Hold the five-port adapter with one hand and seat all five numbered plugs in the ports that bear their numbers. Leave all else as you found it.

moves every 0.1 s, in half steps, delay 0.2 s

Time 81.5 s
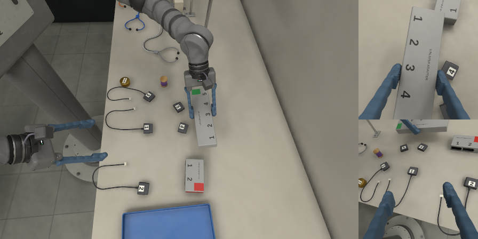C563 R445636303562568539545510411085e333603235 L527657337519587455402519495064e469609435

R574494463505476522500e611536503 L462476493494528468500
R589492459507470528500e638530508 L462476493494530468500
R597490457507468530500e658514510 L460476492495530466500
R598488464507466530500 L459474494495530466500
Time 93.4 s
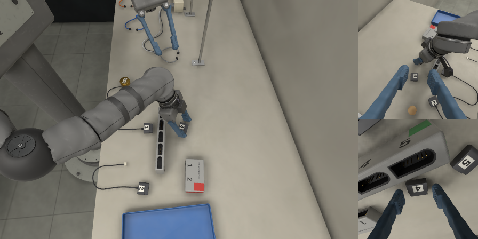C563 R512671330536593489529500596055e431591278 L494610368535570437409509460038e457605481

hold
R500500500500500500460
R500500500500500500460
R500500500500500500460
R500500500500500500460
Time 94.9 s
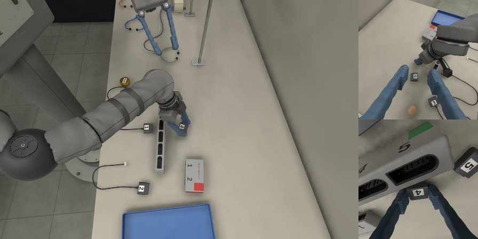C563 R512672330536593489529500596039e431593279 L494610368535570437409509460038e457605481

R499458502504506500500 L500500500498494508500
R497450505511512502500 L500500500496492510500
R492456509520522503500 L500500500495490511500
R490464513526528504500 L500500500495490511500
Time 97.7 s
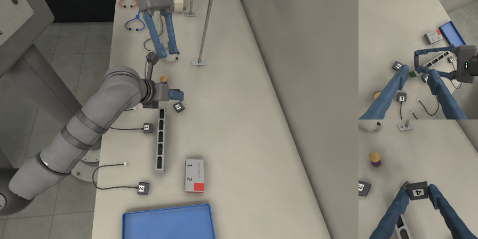C563 R501641347547576544588460474039e410616265 L495612366527574438438464430038e459610473

R495482511524524503500 L520558452500500500500
R495488509518518502500 L515544465
R497492505 L508524479
hold
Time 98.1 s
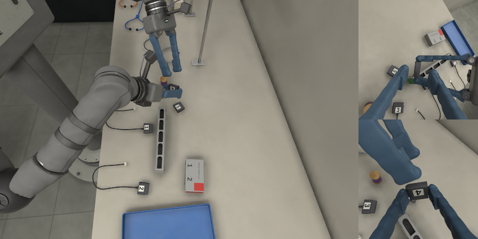C563 R500637349555569547581470450039e406622266 L499624357526574438439463430038e458617466

hold
hold
L500508496
L500518488
L499530483
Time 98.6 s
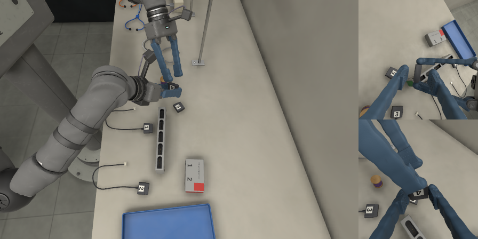C563 R499636349556568547580471447039e405624267 L500626355526574438439463430038e458619464

L499538478
L500536481
L499528486
hold
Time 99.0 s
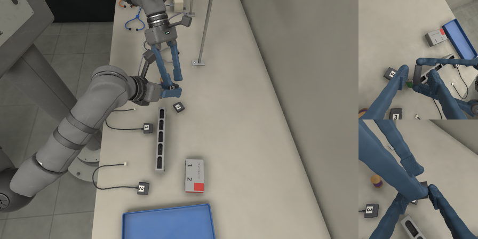C563 R499636349556568547580471447039e405624267 L500630352526574438439463430038e457621462

hold
L501502498
L500502500500500500462
hold
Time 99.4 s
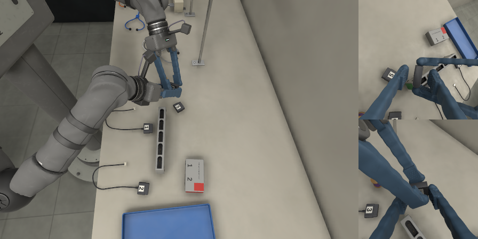C563 R499636349556568547580471447039e405624267 L500634350526574438439463430038e456623461

L500500500
hold
hold
hold
hold
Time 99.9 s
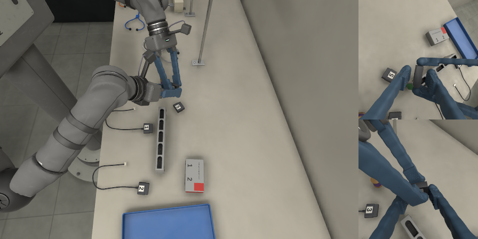C563 R499636349556568547580471447039e405624267 L500634350526574438439463430017e456623461

hold
R500502500500502500515
hold
hold
R502502501500500500500
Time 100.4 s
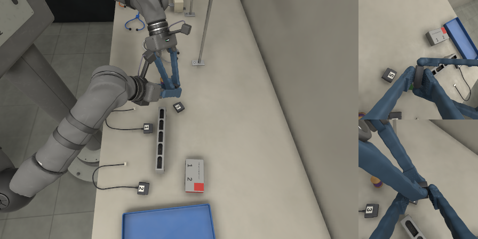C563 R499636349556568547579471446039e405624267 L500634350526574438439463430013e457623461

hold
hold
R495494497
R486484489
R474470474e484490476
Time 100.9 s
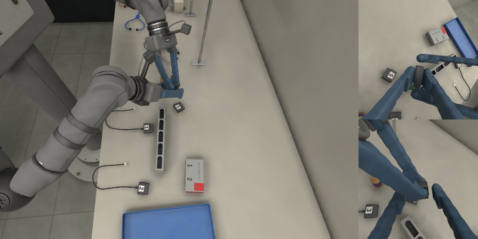C563 R499637349556568547579471446054e405624267 L500634350526574438439463430013e456623461

R461458457500498500500e475482461
R453462436501492503500e460478447 L498502496503504499500
R455482416500486507500 L496502491506510499500
R462508397503480511500 L493504481509520496500
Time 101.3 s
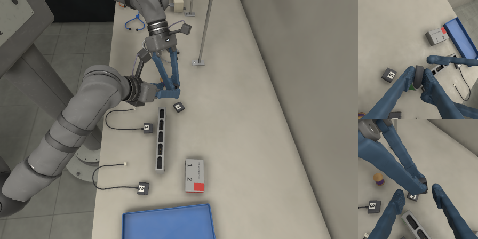C563 R496632346556568547579471446054e403622263 L500634350526574438439463430013e456623461

R472530386503476514500 L489506472514528492500
R476544379503472514500 L485508467517534492500
R477548378503472514500e452476459 L484510464520538491500
R477550378505472515500 L484510464520540491500
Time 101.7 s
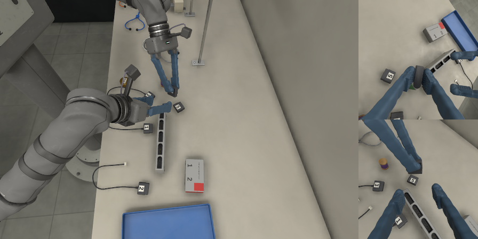C563 R489632330548570553586476455054e393618252 L499635348522576439432468434013e459620459

R477550378505472515500 L484510462521540489500
R477550378503472514500 L484510462521540489500
R478548376503472514500 L483510463521540489500
R484548382502472513500 L484510464520540491500
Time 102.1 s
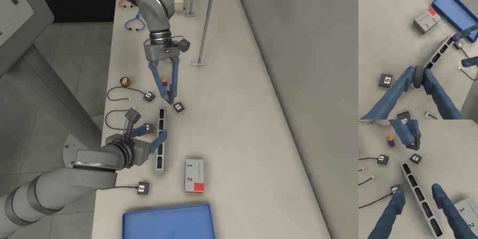C563 R485641308532572562594484469054e386614246 L496636341513582445417479449013e465614452

R491548393502472513500 L484510464520540491500
R508546418502474513500 L485510463520540491500e521462440
R529540450502476513500 L485508463521540489500e517462438
R542532481501480510500 L484512464518538490500
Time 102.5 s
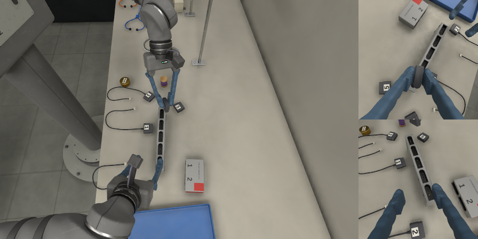C563 R482648290518572567598492483054e388607243 L493638336507587452407488466013e470606443

R542522500498484508500 L485518467518536490500
R531514507497490505500 L487528475514530492500
L493540481510520495500
L496544491505510496500
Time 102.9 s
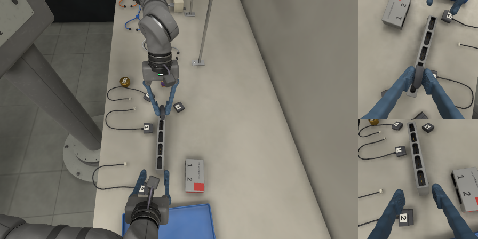C563 R487655282502571570600499498054e403602250 L490641329501593463401498490013e472600432

R503500499 L499540494501504498500
L498528499
hold
hold
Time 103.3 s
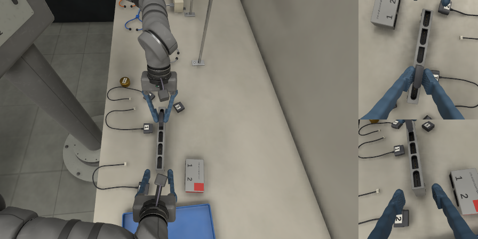C563 R489656283500572569600500500054e407601253 L489647326501594467400501499013e472601428

hold
hold
R501512510 L500502500
R501524522 L500504500
R500538535 L500508500
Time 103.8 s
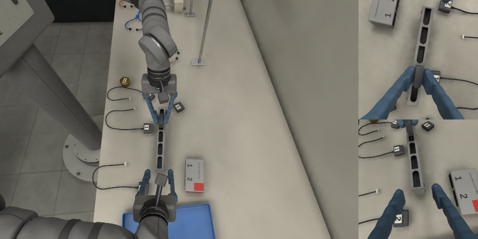C563 R489656283500572569600500500054e407601253 L489649326501594467400501500013e471602429

R500544542 L500512500
R499542539 L499514502
R500532531 L499514502
R500520519 L499512502
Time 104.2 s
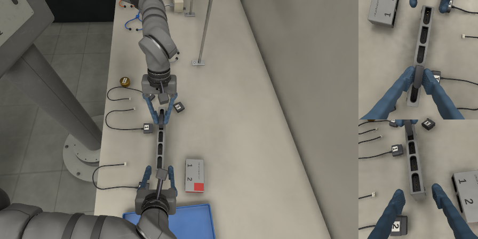C563 R489661287500572569600500500054e407605254 L489650326501594467400500500013e471602429

L500508500
hold
hold
hold
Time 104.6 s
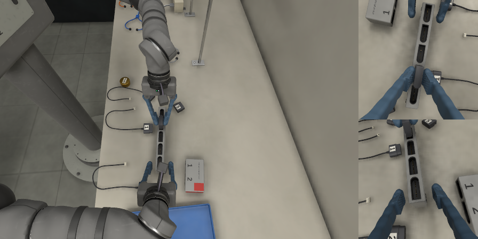C563 R489665291500572569600500500054e407607256 L489652327501594467400500500013e471604429

R500500500500500500460
R500500500500500500460
R500500500500500500460
hold
R500500500500500500460
R500500500500500500490
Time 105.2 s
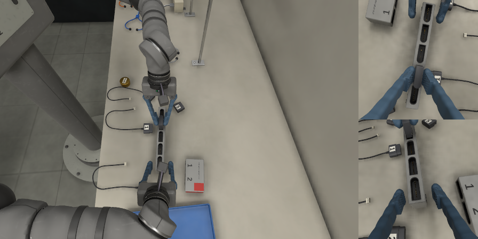C563 R489665292500572569600500500045e407607256 L489653327501594467400501500013e471604429

R500500500500500500490
R500500500500500500490
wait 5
L500502500
L500502500502500501500
L500506500
L500508500
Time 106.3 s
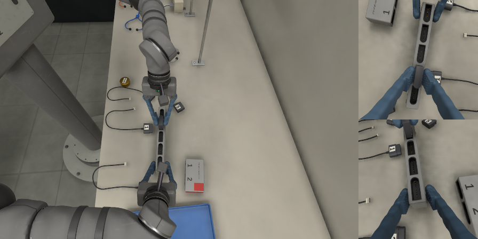C563 R489665292500572569600500500029e407607256 L489653327501594467400501500013e471604429

L500514500
L500518500
L501524498
L499528497
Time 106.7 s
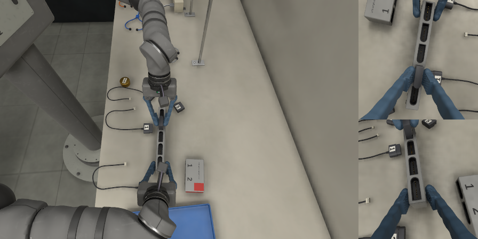C563 R489665292500572569600500500029e407607256 L489654327500595467400500500013e471604428

L499528497
hold
L500514500
L500508500
